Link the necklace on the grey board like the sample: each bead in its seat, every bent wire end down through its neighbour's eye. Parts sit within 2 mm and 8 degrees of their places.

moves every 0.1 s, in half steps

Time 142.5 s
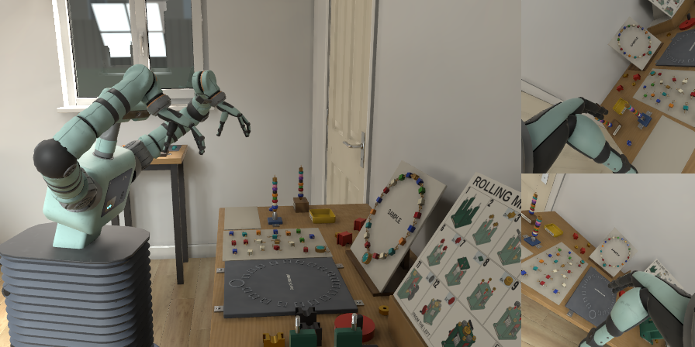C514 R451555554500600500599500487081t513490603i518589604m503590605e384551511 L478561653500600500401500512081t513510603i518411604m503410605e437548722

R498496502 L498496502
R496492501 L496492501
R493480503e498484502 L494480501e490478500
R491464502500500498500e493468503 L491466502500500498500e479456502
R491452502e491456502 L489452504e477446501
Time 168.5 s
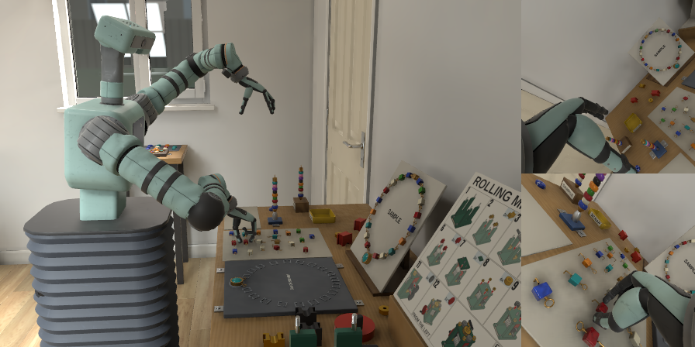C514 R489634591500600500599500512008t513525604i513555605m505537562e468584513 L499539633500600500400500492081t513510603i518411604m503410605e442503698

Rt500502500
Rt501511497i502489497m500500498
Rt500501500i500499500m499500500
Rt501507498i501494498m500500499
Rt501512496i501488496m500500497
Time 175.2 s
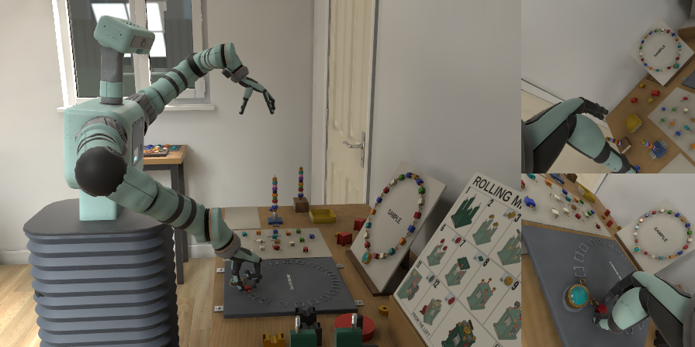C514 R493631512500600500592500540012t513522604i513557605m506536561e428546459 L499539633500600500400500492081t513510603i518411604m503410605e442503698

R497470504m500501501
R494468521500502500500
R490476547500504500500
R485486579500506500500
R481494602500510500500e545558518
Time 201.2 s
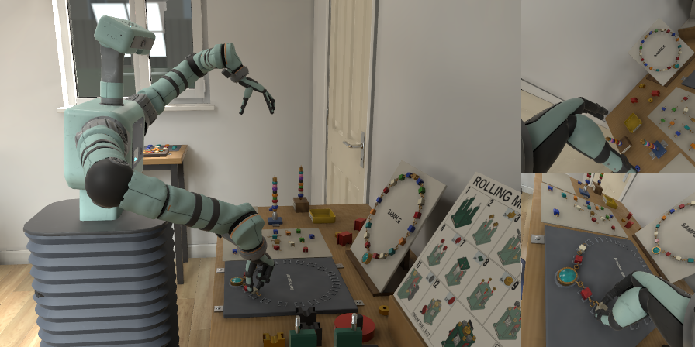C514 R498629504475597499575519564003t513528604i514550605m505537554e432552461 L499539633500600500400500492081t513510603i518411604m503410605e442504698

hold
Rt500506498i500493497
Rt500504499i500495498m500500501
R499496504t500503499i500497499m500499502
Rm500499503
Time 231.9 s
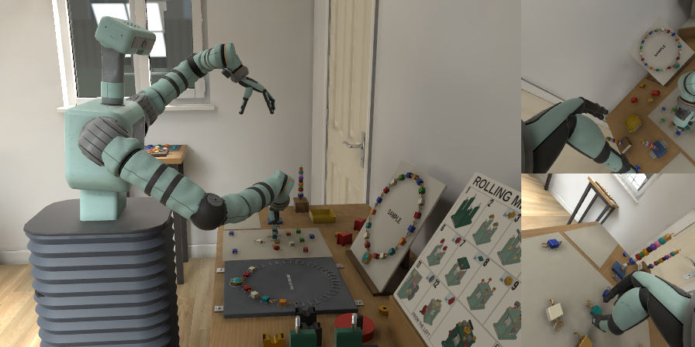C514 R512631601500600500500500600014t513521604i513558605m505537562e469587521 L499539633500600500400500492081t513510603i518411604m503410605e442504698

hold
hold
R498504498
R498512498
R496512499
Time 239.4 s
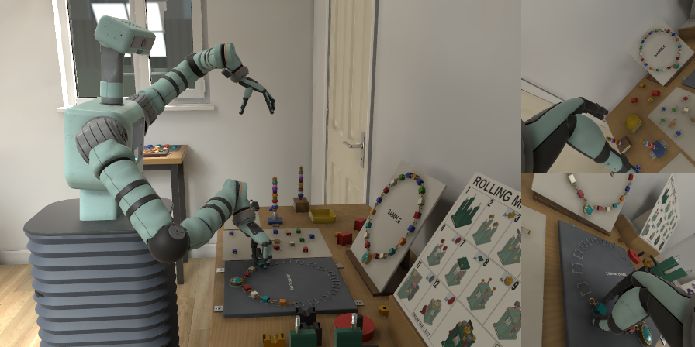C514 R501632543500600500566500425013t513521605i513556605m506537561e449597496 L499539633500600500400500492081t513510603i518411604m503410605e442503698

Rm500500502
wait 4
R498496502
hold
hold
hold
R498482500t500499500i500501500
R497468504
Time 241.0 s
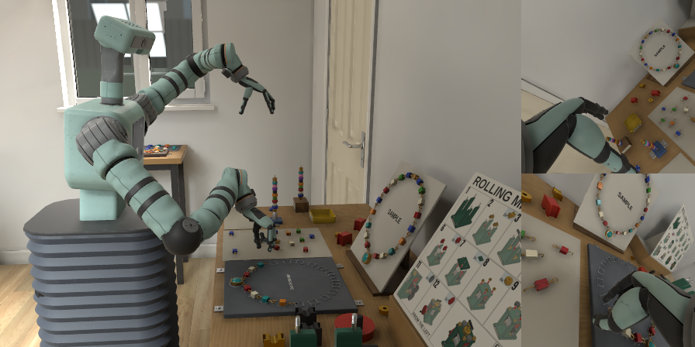C514 R504626561500600499582500442014t513521605i513557605m506537562e455596505 L499539633500600500400500492081t513510603i518411604m503410605e442503698

R516496610502454498500
R515496614502452500500
R515496614502452500500e545468559
R515496614502454498500e541464560
R515496612502454498500
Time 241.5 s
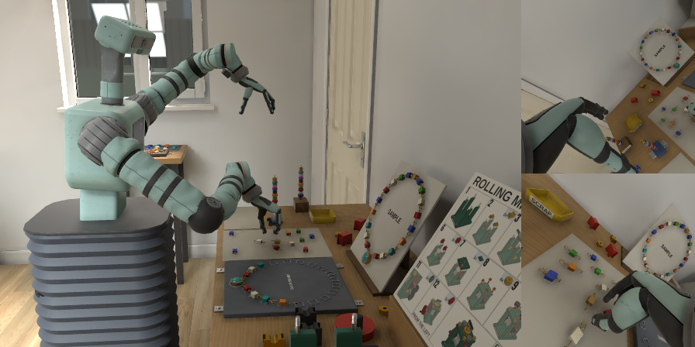C514 R509626592500600499598500482014t513521605i513557605m506537562e467589522 L499539633500600500400500492081t513510603i518411604m503410605e442503698

R515502605502456500500
R515510595502460500500
R512516570502468498500
R507520546502478498500
R502514521
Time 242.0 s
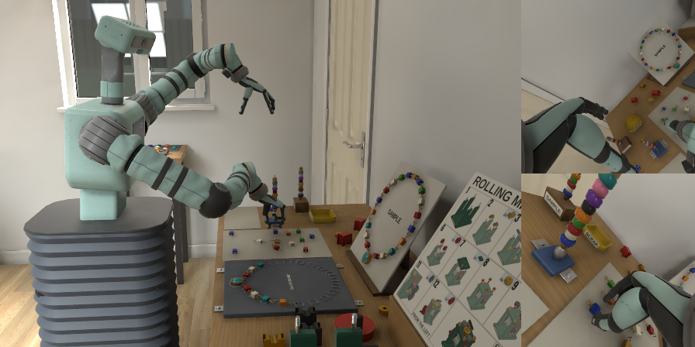C514 R512631612500600499599500512014t513521605i513557605m506537562e471585536 L499539633500600500400500492081t513510603i518411604m503410605e442503698

hold
hold
R498496498
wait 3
R499498496
hold
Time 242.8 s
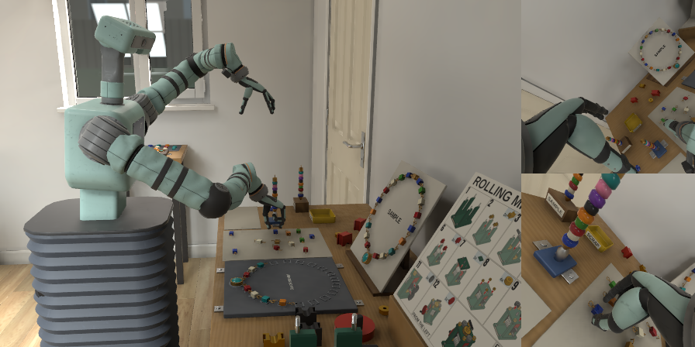C514 R513631612500600500599500512014t513521605i513557605m506537562e471585536 L499539633500600500400500492081t513510603i518411604m503410605e442503698

hold
hold
R500504500
R500512500
R500512498
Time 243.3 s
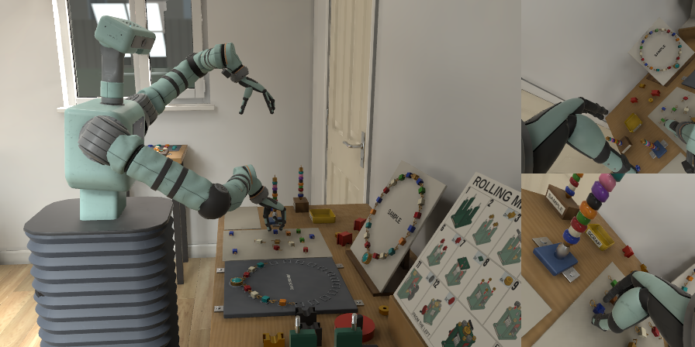C514 R513633612500600500599500512014t513521605i513557605m506537562e470585536 L499539633500600500400500492081t513510603i518411604m503410605e442503698

R498508498
hold
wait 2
Rt500507499i500495500
hold
Ri500495500
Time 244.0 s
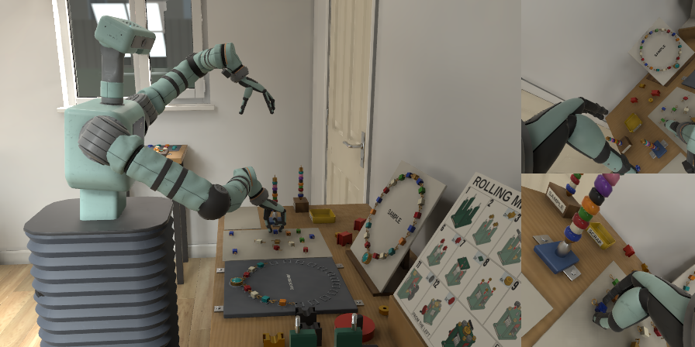C514 R513634612500600500599500512008t513525604i513554605m506537562e470586536 L499539633500600500400500492081t513510603i518411604m503410605e442503698

Rt500503499i500497499
Rt501510497i502490497m500500498
Rt501516495i502484494m500500497
R498488498t502517494i503483494
R498474498m500500497e511486498
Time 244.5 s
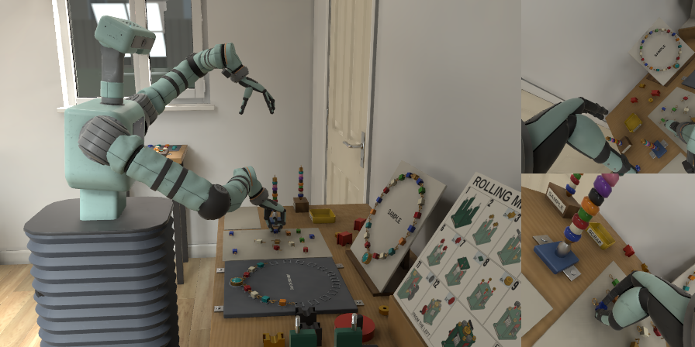C514 R513633612500600500599500512002t513529604i513550605m506537560e470586536 L499539633500600500400500492081t513510603i518411604m503410605e442503698

R499462487502504500500t501515495i502486495
R501456465502512502500t501513496i501488495m500500497
R503466435501522504500t501510497i501490497
R507482408503534505500t501508497i501492497m500500497
R510494386505542505500t501506498i501494498e487510428
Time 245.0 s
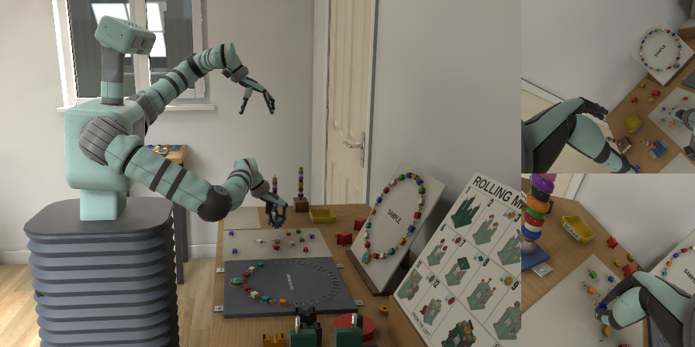C514 R514625599498600502600502495002t513529604i513551605m506537556e471585526 L499539633500600500400500492081t513510603i518411604m503410605e442503698

R510498373505548505500t501505499i501495499m500500498e482508421
R510498367505550505500i501496499m500501498e476508421
R510500365505550505500i501495498e472504420
R510500365505552505500t500504498e471498424
R510498365505552503500t500503499i500497499m500500501e469494426
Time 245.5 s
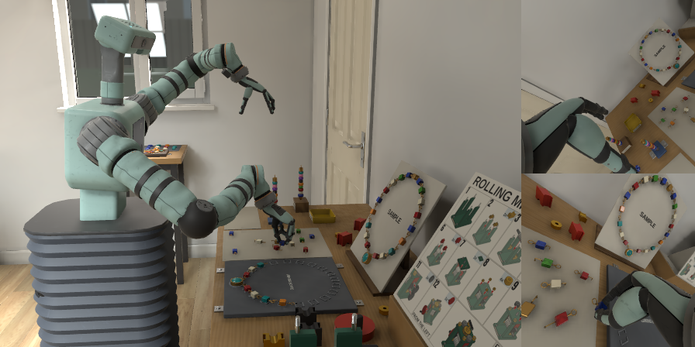C514 R517625563496599510587508451004t513528604i513551605m506538553e464586504 L499539633500600500400500492081t513510603i518411604m503410605e442503698

R510498365505550503500t500505499i500496499e466490429
R508500365507550504500t501509498i501492498e465486433
R508498365508552502500t501511496i502489496
R510498367506550499500t501509497i502490497m500500499
R509498369506550499500i501491497
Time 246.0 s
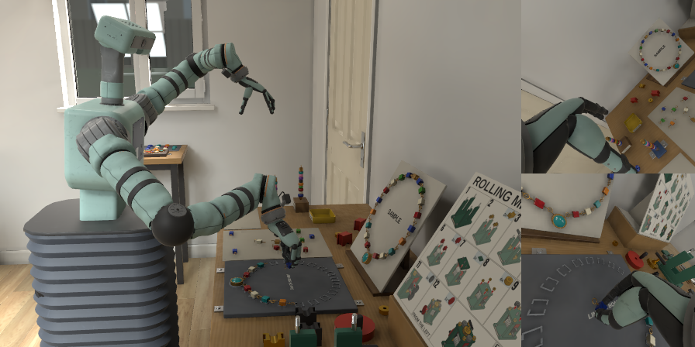C514 R520625526501598519554515417003t513529604i513551605m506538554e453582485 L499539633500600500400500492081t513510603i518411604m503410605e442503698

R507498369506550499500t501508498i501492498
R507498379504546499500m500500499
R506498395505540497500t500507498
R504502421503530496500t500506498i501493498
R502508453500518498500t500504499i500495499
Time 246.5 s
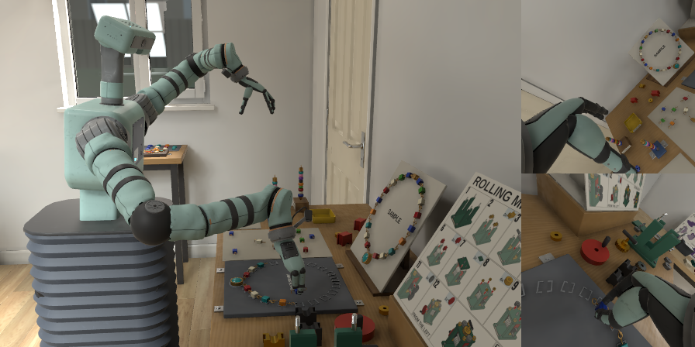C514 R523626496511597522518520404003t513529604i513551605m506538553e446577476 L499539633500600500400500492081t513510603i518411604m503410605e442503698

R500514480500510500500t500503499i500497499m499500502
R499512496t500502499m499499503
R498506502i500498499m500499504
Rt500502500
R498498502t501505499i501495499m500500502
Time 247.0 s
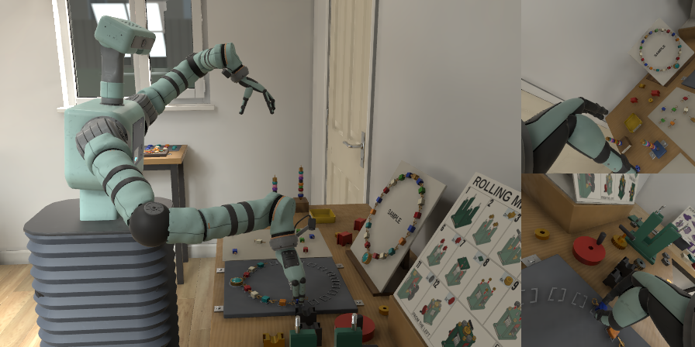C514 R523629493512597522514520403004t513528604i513552605m506537557e446578476 L499539633500600500400500492081t513510603i518411604m503410605e442503698

Rt501508498i501492498m500501500
Rm500501498
Rt501506498i501494498
Rt501505499i501495499
R497494504t500504499i500496499
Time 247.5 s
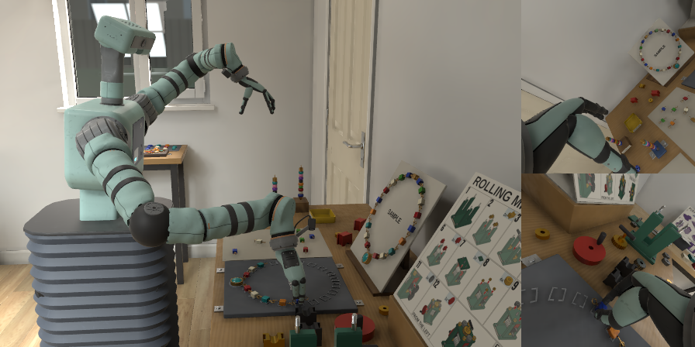C514 R523629493512597522514520403003t513528604i513551605m506538555e446578476 L499539633500600500400500492081t513510603i518411604m503410605e442503698

Rt500503499i500497499m500499501
Ri500497499m500499502
Rt500502499i500498499m500499503
hold
R500498502t500504499i501496499
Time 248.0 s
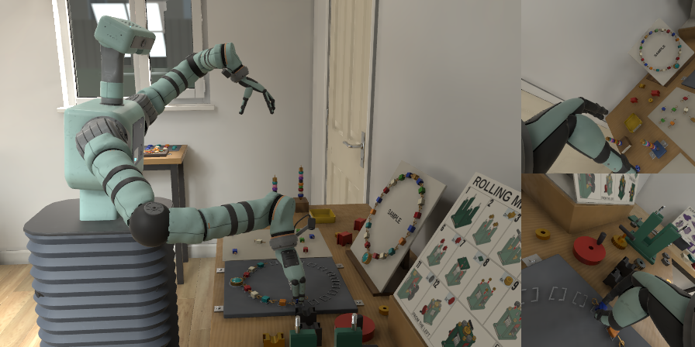C514 R523629493512597522514520403003t513528604i513552605m506536558e446578476 L499539633500600500400500492081t513510603i518411604m503410605e442503698

R500500502498496498500t500507498i501493498
R498502502498492498500t500509497i501491497m500500498
R498504500
R498504500m500500497
R496502501t501509498
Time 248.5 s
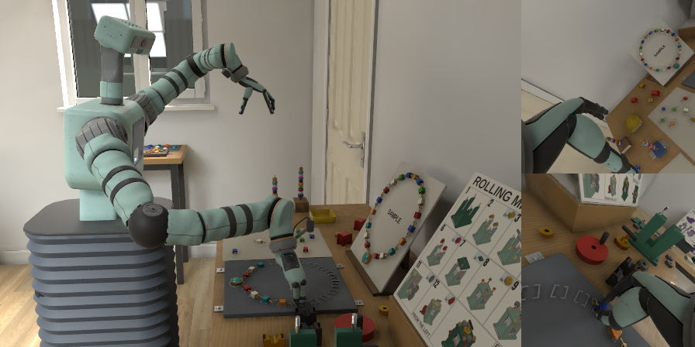C514 R523631493512597522517519403002t513529604i513551605m506536556e445579476 L499539633500600500400500492081t513510603i518411604m503410605e442503698

R494500501500500502500m500500498
R498498502499498516500
R502498500496496528500
R504498499494498519500t500507498i501493498m500501499
R500498498491500506500t500506498i501494499
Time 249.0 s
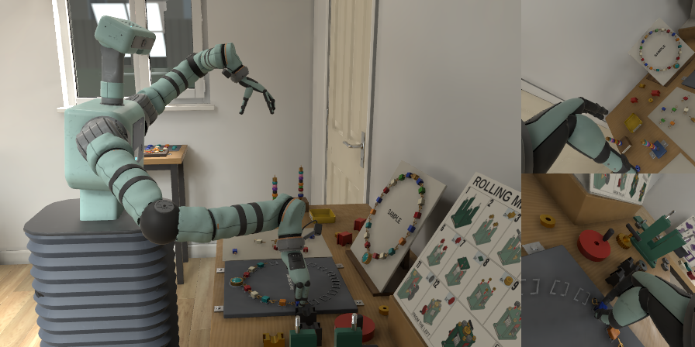C514 R523632493498598518516519403003t513529604i513551605m506537554e450578480 L499540633500600500400500492081t513510603i518411604m503410605e442503698

R497498504476500499500t500505498i501495499
R496500507464500495500i500496499m500500501
R497500505475500495500t500504499i500498499m500500502
Rm500500503
R498498502
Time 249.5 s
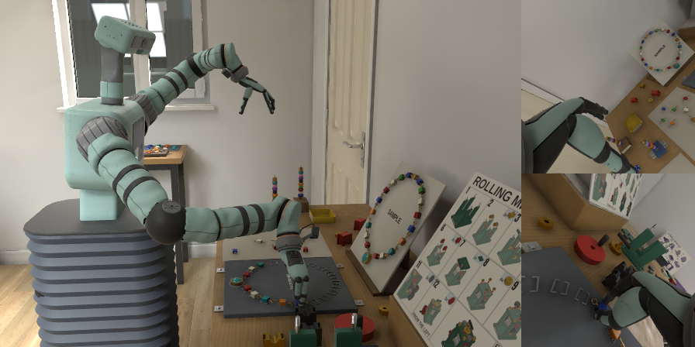C514 R523632493500600500516500401004t513528604i513551605m506537556e452580483 L499539633500600500400500492081t513510603i518411604m503410605e442503698

Rt500507498i501496499
Rt500506498
Rt500502500i500499500
Rt500499500i500501500m500500499
Rt500498500
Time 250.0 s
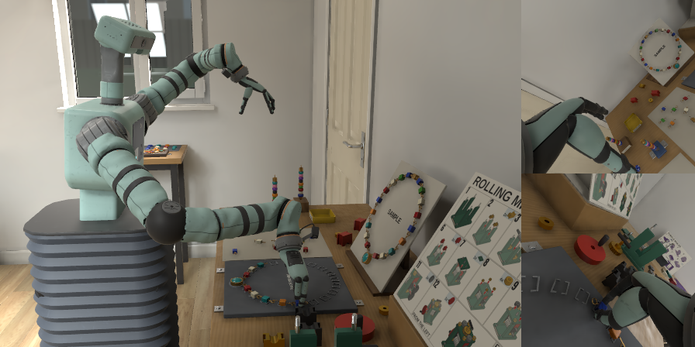C514 R523632493500600500516500401005t514527604i513552605m506537556e452580483 L499539633500600500400500492081t513510603i518411604m503410605e442503698

Rt500497500i500502500
Rt500497500i500503500
Rt500497500
Rt500497500m500500502
Ri499502500m500500505
hold
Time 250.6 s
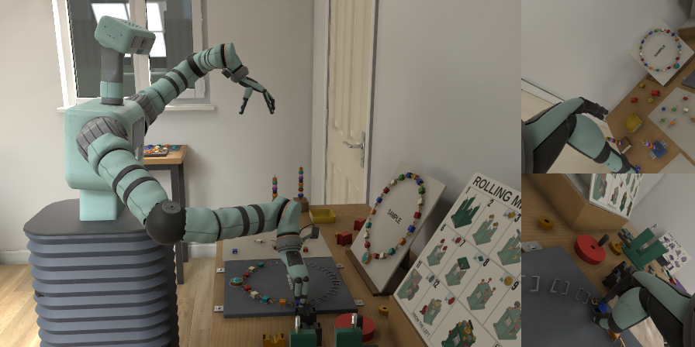C514 R523632493500600500516500401011t513523604i513555605m506537558e452580483 L499539633500600500400500492081t513510603i518411604m503410605e442503698

Rm499500502
Rt499500500m499500502
hold
R498494500t499499500i500501500
R498482500t500499500m500500501
R499470504500498500500m500500501
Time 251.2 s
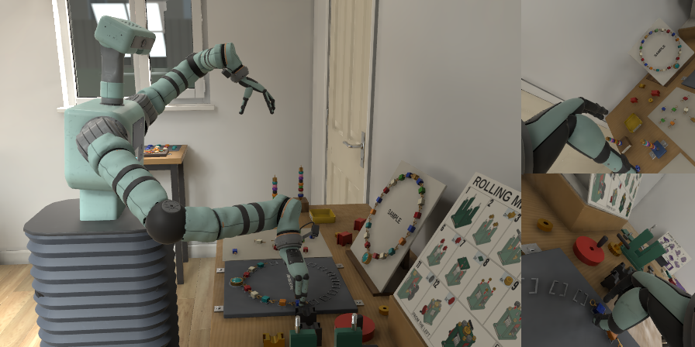C514 R523630493500600500517500401013t512522604i513557605m505537561e452579482 L499539633500600500400500492081t513510603i518411604m503410605e442503698

R497468522500492500500
R497474544500484500500
R497484573500472500500
R498492596500462500500
R499496612500454500500
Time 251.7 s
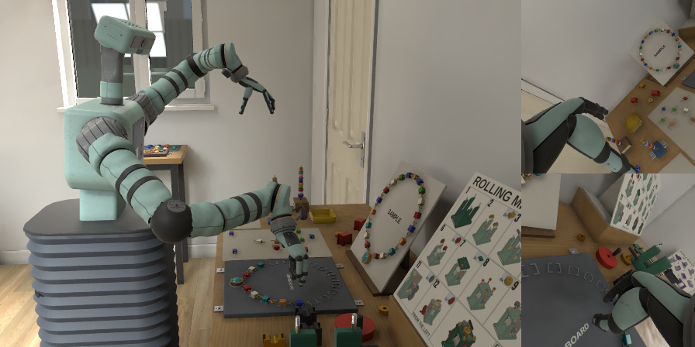C514 R523626511500600500541500409013t513521604i513558605m505537562e455580485 L499539633500600500400500492081t513510603i518411604m503410605e442503698

R497496620500452500500
R496496624500452500500
R497496622500450500500
R497496622502450500500e529506547
R497498622502452500500e530502551
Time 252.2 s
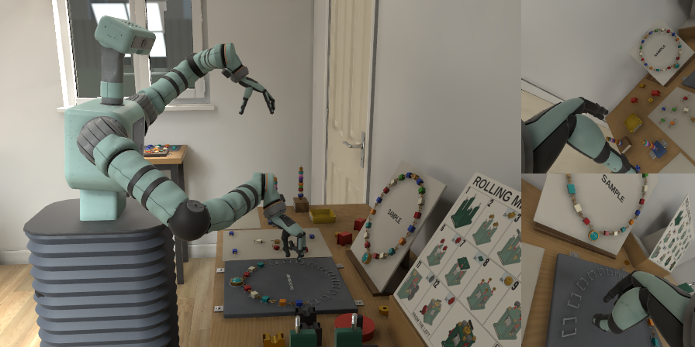C514 R523626545500600500578500437013t513521604i513558605m505537562e461584497 L499539633500600500400500492081t513510603i518411604m503410605e442503698

R497496622502452500500e529502555
R497496622502450500500e529500557
R497496622500450500500e528496561
R497496622502450498500e525492565
R497496620502452498500e523490566
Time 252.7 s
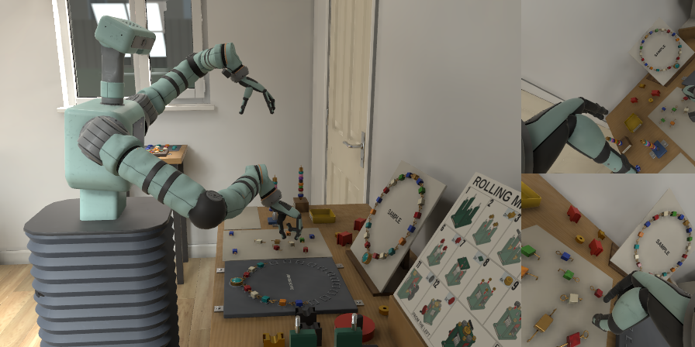C514 R523626580500600499598500480013t513521604i513558605m505537562e469583513 L499539633500600500400500492081t513510603i518411604m503410605e442503698

R497498620502452500500e522488570
R499504612502454500500e519490567
R499510600502458500500e513490564
R498518575502468500500
R498522549502480498500
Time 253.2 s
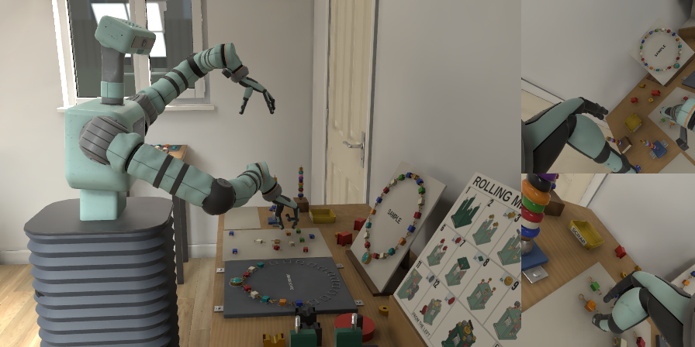C514 R523629606500600499599500517013t513521604i513558605m505537562e473581531 L499539633500600500400500492081t513510603i518411604m503410605e442503698

R499514522502490498500
hold
hold
hold
hold
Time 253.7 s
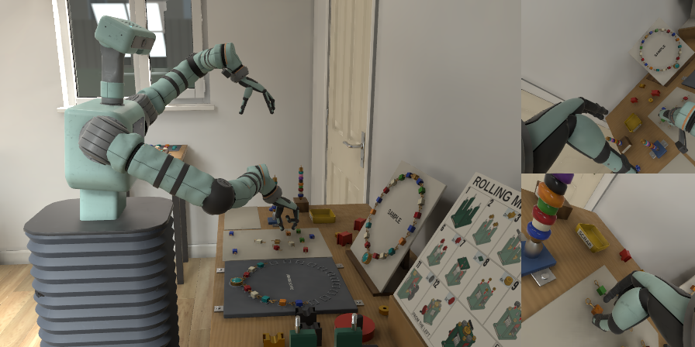C514 R523631608500600500598500520013t513521604i513558605m505537562e473581533 L499539633500600500400500492081t513510603i518411604m503410605e442503698

R499498496
hold
hold
hold
R498506498
R501514496
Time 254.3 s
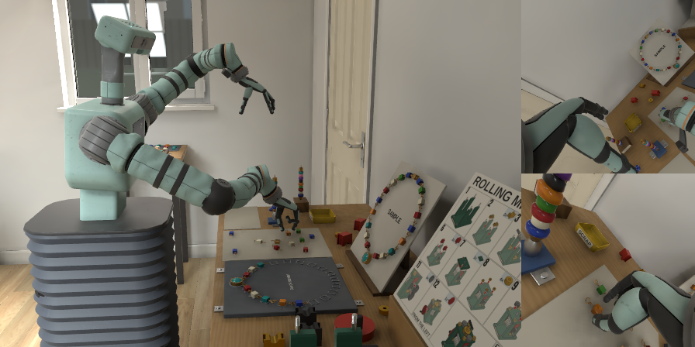C514 R523632608500600500598500519013t513521604i513558605m505537562e473582533 L499539633500600500400500492081t513510603i518411604m503410605e442503698

R500512498
R498508500
hold
hold
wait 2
Rt500503500i500498500
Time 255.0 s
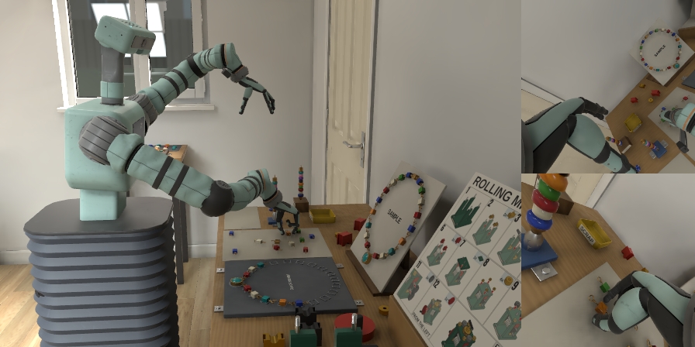C514 R523634608500600500598500519013t513521604i513557605m505537562e472583533 L499539633500600500400500492081t513510603i518411604m503410605e442503698

Rt500505500i500495500
hold
Rt500504500i500495500
Rt500507498i501493498
Rt500501500i500498500
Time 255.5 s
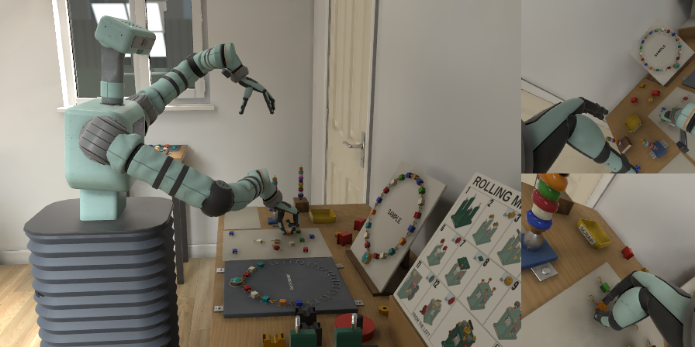C514 R523634608500600500598500519004t513528604i513551605m505537562e472583533 L499539633500600500400500492081t513510603i518411604m503410605e442503698

Rt501504499i501495499
Rt501509497i502490497m500500497
R498494498t501513496i502487495
R498480498t501510497i501490497
R499466496500502500500i501491497m500500497
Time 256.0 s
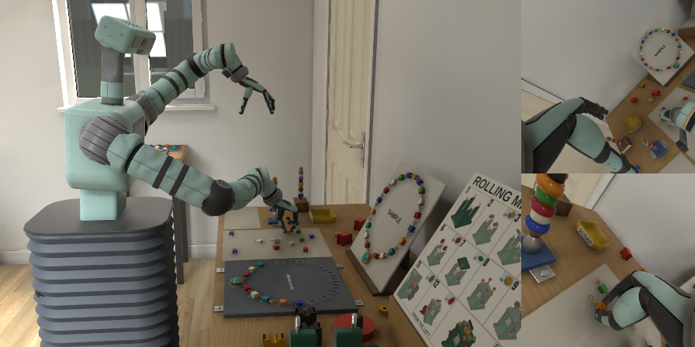C514 R523632607500600500598500519003t513528604i513550605m505537559e472582533 L499539633500600500400500492081t513510603i518411604m503410605e442503698

R494458480502512502500t501509498i501492498
R490458461503526505500t501507498i501493498m500500497
R485474437505542507500t501506498i501494498e497504467
R481490416507556508500t501504499i501496499m500500498e488514459
R477498403507566508500t500503499i500497499e481524453
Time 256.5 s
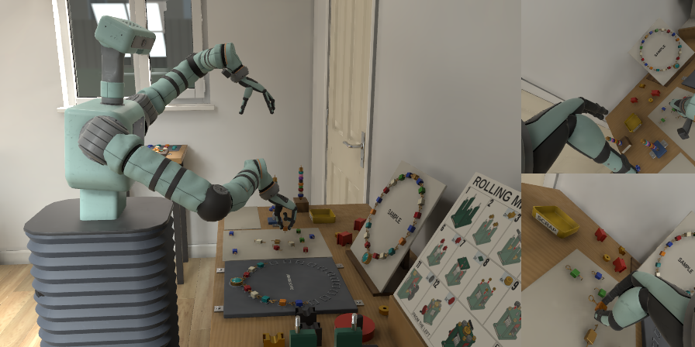C514 R520625592496600506598505483004t513528604i513550605m505537556e472583525 L499539633500600500400500492081t513510603i518411604m503410605e442503698

R475500395509572508500t500502499i500498499
R476500393511572508500m500500501
R475498395511572506500m500500502
R473498394509574504500t501506499i501495499e470518449
R474498402510570502500t501510497i502491497m500500499e461530461
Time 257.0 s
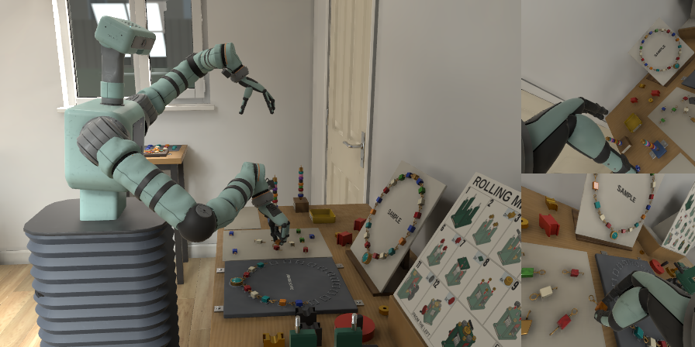C514 R513625564499598519565515426003t513528604i513551605m505537557e463590510 L499539633500600500400500492081t513510603i518411604m503410605e442504698

R480498422508556500500t501512497i502488496m500500498e419596528
R485504436506544501500t501510497i502489496e400618575
R486512442504538501500t501509498i501491497m500500498e424576562
R486514460502526500500t501508498e457536530
R488514477500516500500t500507498i500493498m500501498e477518513
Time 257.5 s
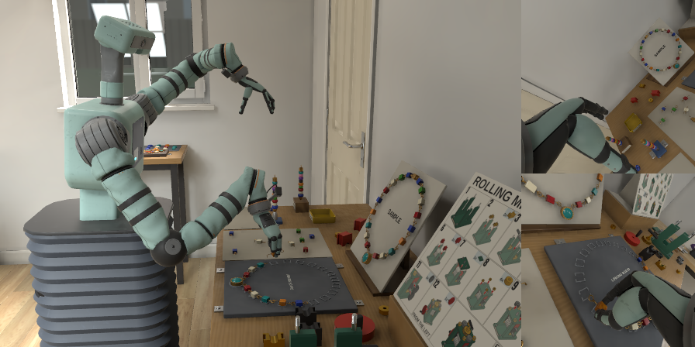C514 R510627549506597525537521409003t513528604i513550605m505537554e444610519 L499539633500600500400500492081t513510603i518411604m503410605e442503698

R494514489498510500500t500506498i500494498e489508506
R496510497t501504499i501495499m500501500e496502499
R498504500t501503499i501496499m500499501e500500498
Ri501497499m500499502
Rt500502499i500497499m500499503
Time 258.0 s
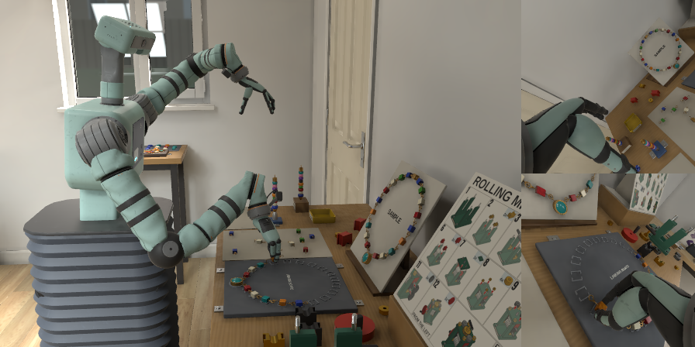C514 R510630548507597523534520408004t513528604i514551605m505537554e443611520 L499539633500600500400500492081t513510603i518411604m503410605e442504698

Ri500498499
Rt500504499i500496499m500500502
Rt501506498i501494498
R498496502t501509497i502491497m500500499
Rm500500498
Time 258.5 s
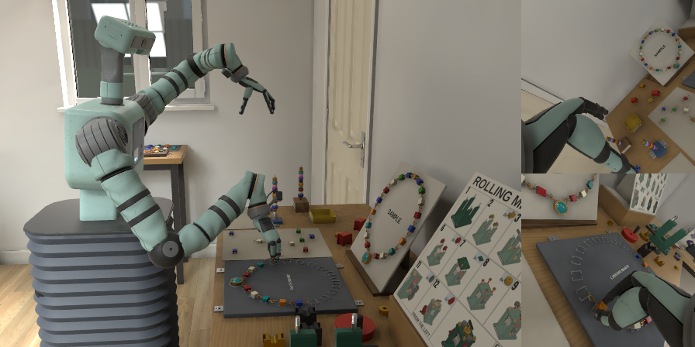C514 R510629549507597523534520408003t513528604i514550605m505537556e443611520 L499539633500600500400500492081t513510603i518411604m503410605e442503698

R496496501t500509498i501490497
Rt501510497i501489496m500500498
R498496500t501511497m500501498
Rt501509497i501491497
R498498500t501508498i501492498
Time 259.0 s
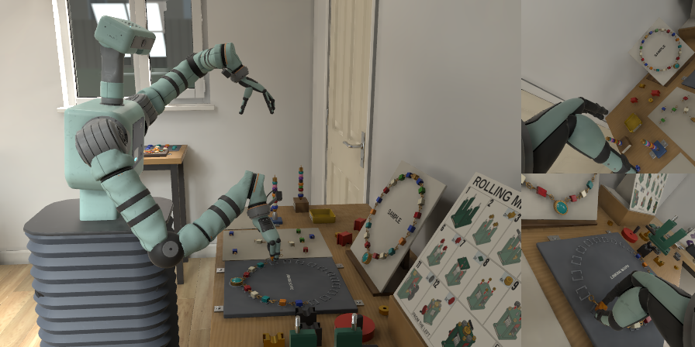C514 R510629549507597523534520408003t513528604i513550605m505538553e442611520 L499539633500600500400500492081t513510603i518411604m503410605e442503698

R498502500t501507498i501493498
R498506498i501493498e501498494
R498506498t501505499i501494498e498500498
R496504499t500504499i500496498m500500501e495502503
R494500499t500503499i500496499e492506507
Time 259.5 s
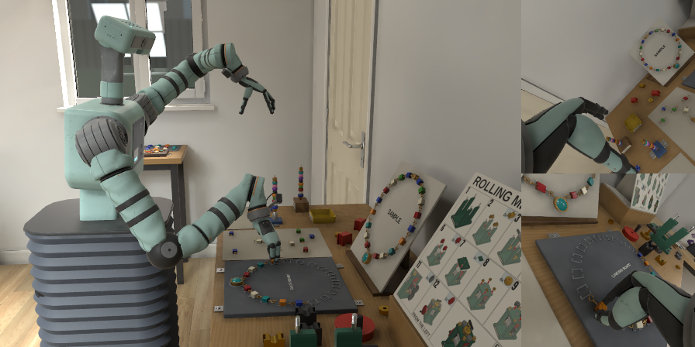C514 R510631549507597523534520408004t513527604i513550605m506538553e442612520 L499539633500600500400500492081t513510603i518411604m503410605e442503698

R498498500498498510500i500497499m500499502e495508542
R504496501491496523500t501505499i501495499e497508602
R504498501489498522500t500506499e499502602
R498502500492500511500
R498500500482500498500i501494498e499500512
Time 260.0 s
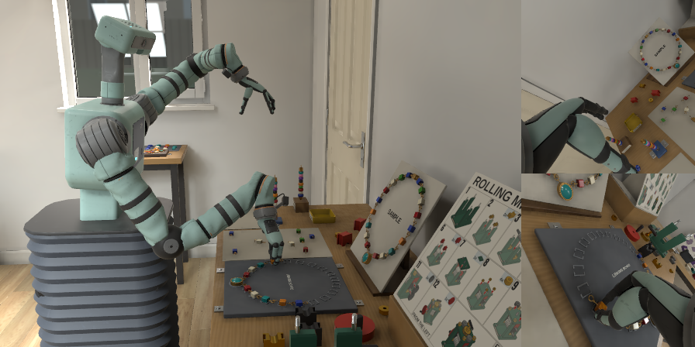C514 R510632548494598516533517407003t513527604i513550605m506537555e440613537 L499540633500600500400500492081t513510603i518411604m503410605e442504698

R497500504468500489500t500504499i500496499e494502507
R495498505470500488500t500503499i500498499m500500501
Rt500503499i500499500m500500502
Rt500502500m500500503
hold
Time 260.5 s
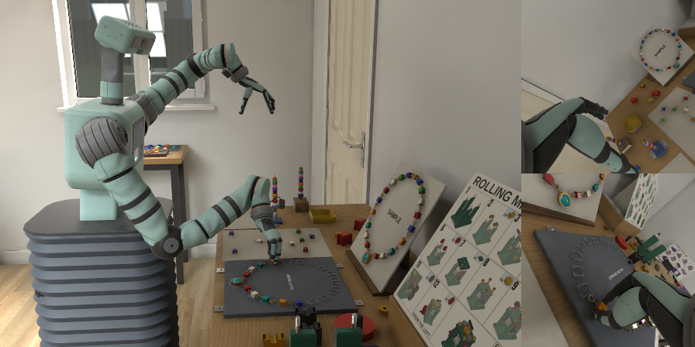C514 R510632549500600500533500406004t513527605i513551605m506537557e439614538 L499539633500600500400500492081t513510603i518411604m503410605e442503698

R498498498m500500502
Rt500502499i500499499m500500502
hold
R498500498
Rt500503499m500500501
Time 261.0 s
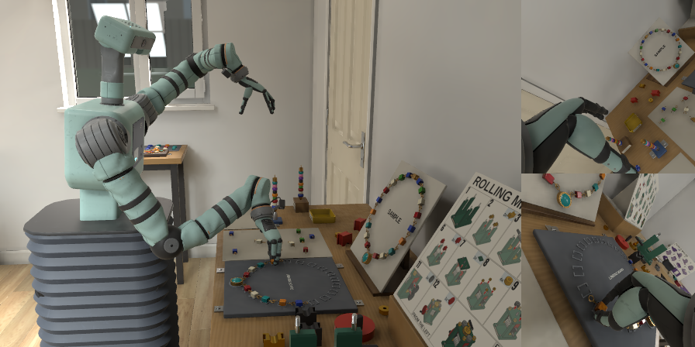C514 R510632549500600500533500406004t513527604i513550605m505537560e439614538 L499539633500600500400500492081t513510603i518411604m503410605e442503698

Rt501507498i501495499m499500500
R498498498t501511497i501491498m500500498
Rt501513496i502490497
Rt501509498i501493498
Rt500502499i500499499m500500501
Rt500499500i500501500
Rt500498500i500502500
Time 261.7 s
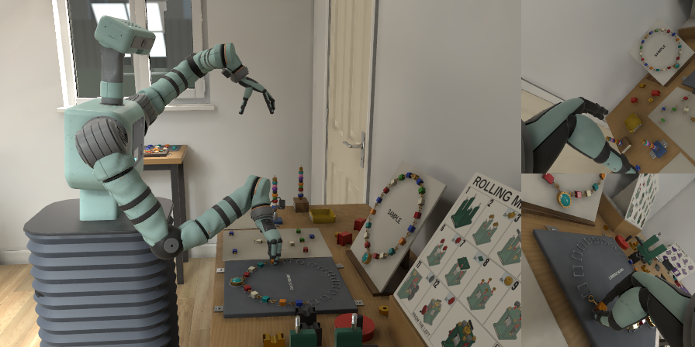C514 R510632549500600500533500406005t513526604i513550605m506537559e439614538 L499539633500600500400500492081t513510603i518411604m503410605e442504698

Rt500498500i500503500
Rt500498500i500503500
Rt500498500i500503500
Rt500498500
Rt500498500
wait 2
